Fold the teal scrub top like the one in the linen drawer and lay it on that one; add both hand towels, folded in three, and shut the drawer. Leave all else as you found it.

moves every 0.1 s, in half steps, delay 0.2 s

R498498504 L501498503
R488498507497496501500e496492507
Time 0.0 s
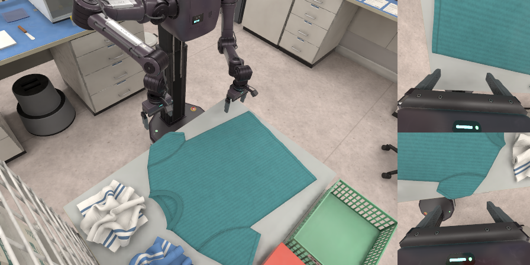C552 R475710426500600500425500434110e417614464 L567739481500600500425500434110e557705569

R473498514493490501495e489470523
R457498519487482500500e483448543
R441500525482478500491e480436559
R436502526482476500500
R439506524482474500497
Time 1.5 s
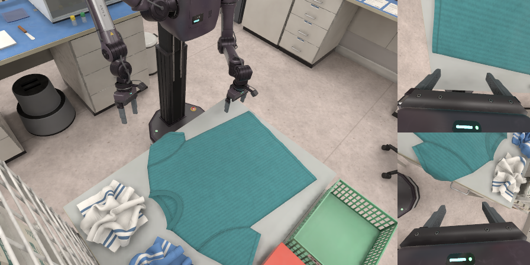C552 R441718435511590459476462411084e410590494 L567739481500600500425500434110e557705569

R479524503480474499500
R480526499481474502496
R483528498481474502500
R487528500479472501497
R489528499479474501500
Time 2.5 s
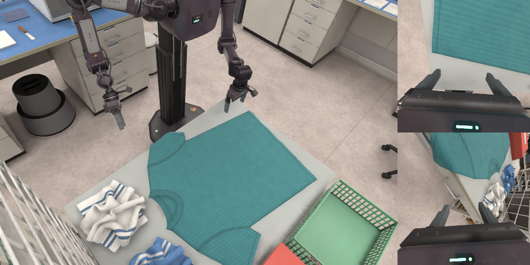C552 R432735433537572441519432429067e404610482 L566739481500600500425500434110e557705569

R498536499481474502500
R500536500481476502497
R502538501479476501500
R502540501479474501494
R507546499487480500500
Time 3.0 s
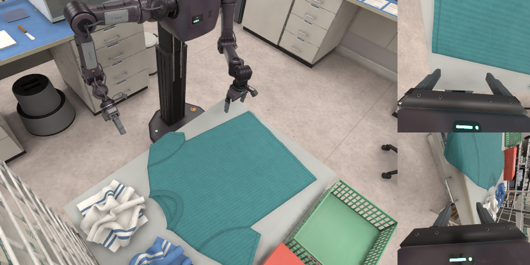C552 R432746433551561439535421450060e406630472 L566739481500600500425500434110e557705569

R512556495494492499493e525574481
R517568484e522574491
R522580477500502500497
R525572477
R520552483
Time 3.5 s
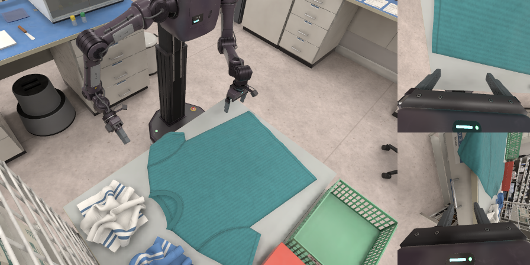C552 R436763429557557441539418459044e413653467 L567739481500600500425500434110e557705569

R511528492
R504510497
hold
hold
hold
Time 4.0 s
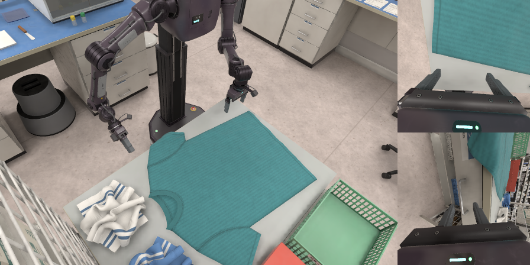C552 R438771426557557440539418458044e416661468 L566739481500600500425500434110e557705569

hold
hold
R500496504
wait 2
R502498501499500502496
R506506496
R512516488500500500488
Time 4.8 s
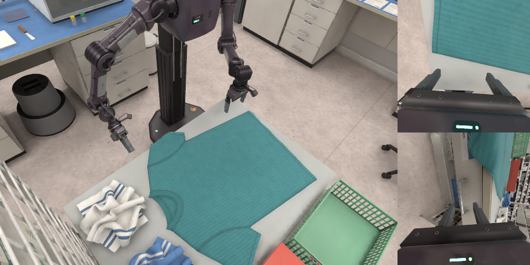C552 R438771426556557440539418458044e416660468 L566739481500600500425500434110e557705569

R520528481
R525534477
R529532472
R529528472
R522520477
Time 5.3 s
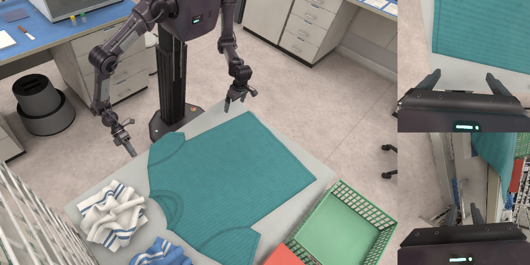C552 R443778421556557440539418458032e420667468 L567739481500600500425500434110e557705569

R516512486500500500497
R508506493
R503500499500500500497
R501498503500500500497
hold
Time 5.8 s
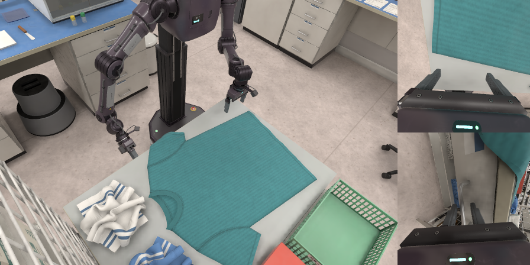C552 R448783416556557441539418458032e423671468 L567739481500600500425500434110e557705569

hold
hold
R501496503500500500471
hold
hold
hold
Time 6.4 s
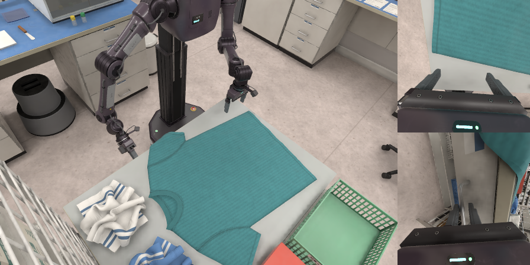C552 R448783417556558441540419458010e423671468 L566739481500600500425500434110e557705569

hold
hold
R498494504
R493494510
R484494519
R474494530
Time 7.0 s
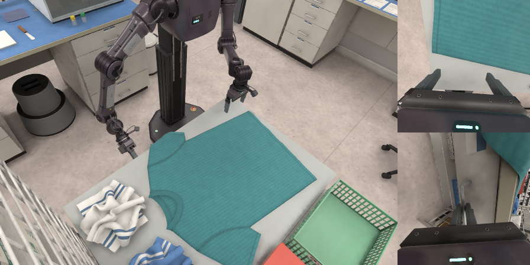C552 R448783417556558441540418458010e423671469 L567739481500600500425500434110e557705569

R467494540
R464494542
R464494542
R461494543
R460494545e496510513
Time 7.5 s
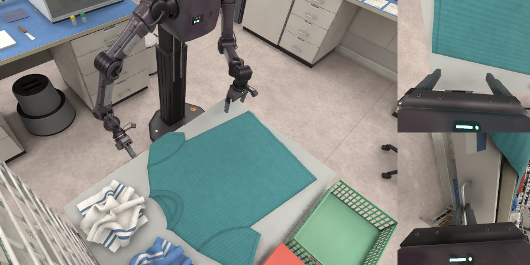C552 R441783423557557441540418459010e421672472 L566739481500600500425500434110e557706569

R459494547
R459494547
R456494550
R455494551
R452494552
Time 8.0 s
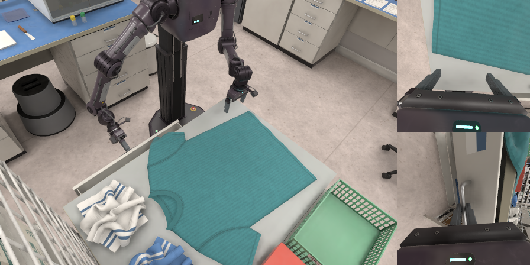C552 R432783433557557440539418459010e419676476 L567739481500600500425500434110e557705569

R451494554
R450494556
R448494557
R446494560
R445496562
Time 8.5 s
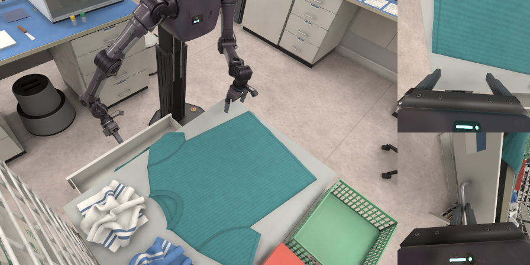C552 R421783445557557440539418459010e416680486 L567739481500600500425500434110e557705569

R449496559e483520576
R457496550e485516571
R467496540e494518557
R476496531500502500500e508522557
R471498532501502503500e509522558
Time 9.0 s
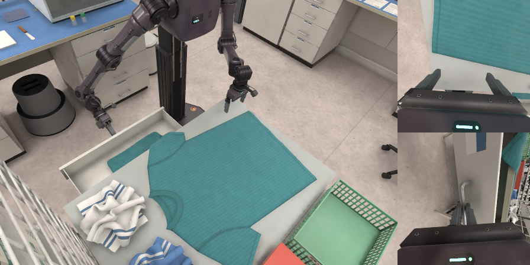C552 R411783456557557441539418459010e413685503 L566739481500600500425500434110e557705569

R465498539503504504500e500508545
R469498536501504503500e495500533
R469498536500502500500e499502533
R464498542
R460496545
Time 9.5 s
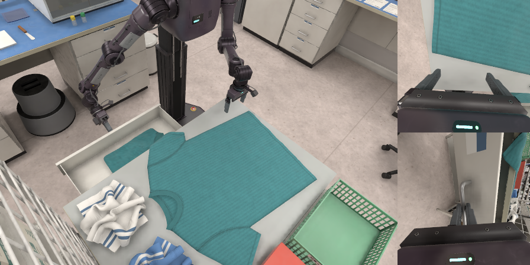C552 R405783462557557441540418459010e415688514 L567739481500600500425500434110e557705569

R464496542
R465496541
R471496532
R482496523
hold
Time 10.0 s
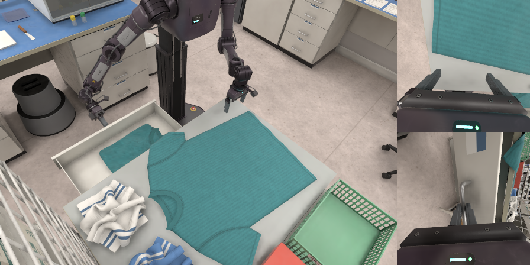C552 R398783469557557441540418459010e414688519 L566739481500600500425500434110e557705569

hold
hold
R487496518
R480496523
R474496530
R470496534
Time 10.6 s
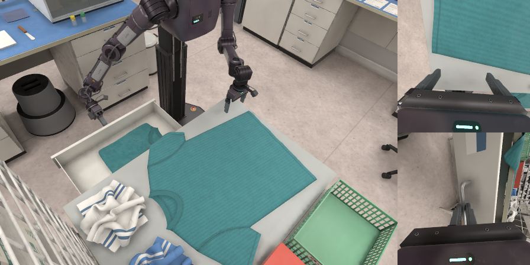C552 R397783470557557441540418459010e414688520 L567739481500600500425500434110e557705569

R469496536
R469496536
R469496536e494492513
R469496536e493492510
R469496536e494494508
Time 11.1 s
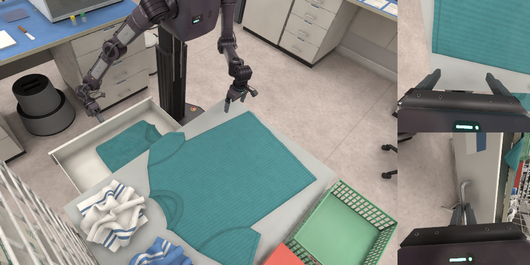C552 R391783476557557441539418459010e414688522 L567739481500600500425500434110e557705569

R469496536e495494506
R469496536e496494503
R469496536e496498498
R465496539e496498498
R465496541e496498498
